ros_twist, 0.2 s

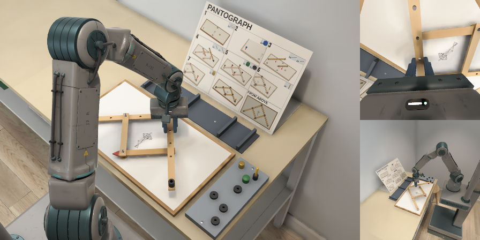R 493 117 870, 0 0 -100, -68 73 0, 19. Camera -96 -452 1853, 49 44 -76, 65 -76 -2

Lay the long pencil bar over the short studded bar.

twist: {linear: {x: 0.000, y: -0.001, z: -0.012}, angular: {x: 0.00, y: 0.00, z: 0.00}}
gripper: {position: 0.009}
